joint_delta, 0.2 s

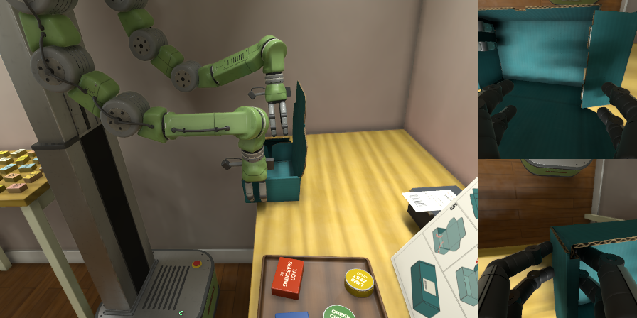R joints -3 -4 35 56 158 106 57, 492 -127 26, 0 21 -98, -3 98 21, 6, tips 18 -12 143, 18 11 144, -18 11 144, -18 -11 144. L joints -8 15 20 74 144 131 56, 558 83 150, 5 -21 -98, -4 98 -21, 110, tips 18 63 147, 18 -63 147, -18 -63 147, -18 63 147. Torso joints 807. Base. Camera 574 -867 521, -15 88 -44, 99 12 -10

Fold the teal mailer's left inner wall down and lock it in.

R500503497496501497501494t500502499i502496498m502493497r502502500 L556491484495531468463499t500499500i500500500m500500500r500500500
